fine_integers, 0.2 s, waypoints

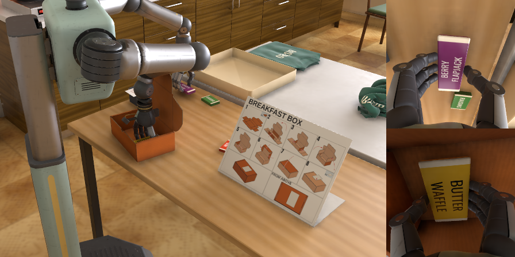R 278 105 23, 1 0 -100, -17 99 0, 70, tips 0 -48 145, 23 39 146, 0 40 146, -23 40 146. L 582 490 47, 0 -1 -100, 95 32 0, 45, tips 0 32 145, 23 -30 147, 0 -31 146, -23 -31 147. Base. Camera -129 -1431 1011, 32 80 -51, 93 -37 0
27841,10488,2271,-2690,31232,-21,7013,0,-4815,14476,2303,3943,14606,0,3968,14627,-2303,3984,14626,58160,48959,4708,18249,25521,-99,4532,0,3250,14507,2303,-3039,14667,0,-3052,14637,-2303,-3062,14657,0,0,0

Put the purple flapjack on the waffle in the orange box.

27865,10472,2196,-2698,31211,-73,5569,0,-3768,14430,2303,3356,14573,0,3482,14594,-2303,3497,14589,58222,48981,5259,18256,25521,-102,3081,0,1981,14262,2303,-2349,14559,0,-2359,14522,-2303,-2367,14547,-7,-2,0
